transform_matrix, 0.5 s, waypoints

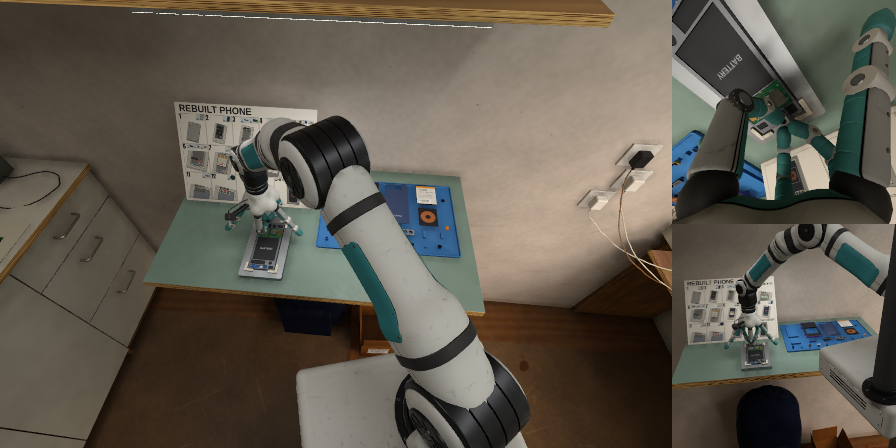R 644 274 35, 0 -1 -100, 96 -27 0, 10, tips 0 -13 133, 106 -34 135, 8 11 133, -8 11 132, -104 -34 137. Base. Camera 17 177 817, 60 -11 -80, -17 -99 0
matrix: 0.265 0.964 -0.005 0.644 0.964 -0.265 -0.009 0.274 -0.010 -0.002 -1.000 0.035; gripper: 0.010; thumb: 0.000 -0.013 0.133; index: 0.106 -0.034 0.135; middle: 0.008 0.011 0.133; ring: -0.008 0.011 0.132; little: -0.104 -0.034 0.137
base: 0.000 0.000 0.000

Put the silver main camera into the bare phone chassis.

matrix: 0.257 0.966 0.000 0.648 0.966 -0.257 -0.002 0.284 -0.002 0.001 -1.000 0.030; gripper: 0.007; thumb: 0.000 -0.011 0.132; index: 0.110 -0.035 0.132; middle: 0.007 0.009 0.132; ring: -0.007 0.011 0.132; little: -0.109 -0.035 0.133
base: 0.000 0.000 0.001
